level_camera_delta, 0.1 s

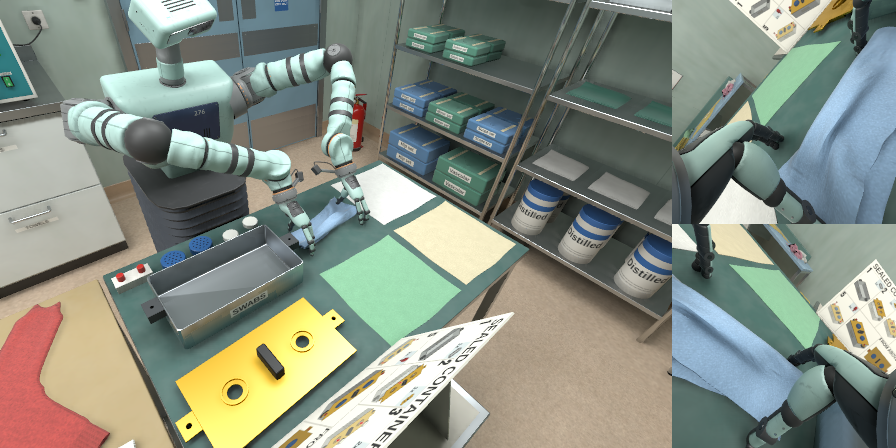R -55 663 713, -1 100 2, 64 2 -77, 81, tips 13 -11 103, 18 90 104, 4 102 102. L 89 663 834, 1 100 -1, -64 2 77, 81, tips 15 23 98, 18 -89 104, 3 -87 105. Base. Camera 1517, 4 65 76, 100 -6 0

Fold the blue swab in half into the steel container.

R498502502500500500500t500500500i500499500m499488503 L499503502501500501500t500489505i500500500m500491499 B500500500
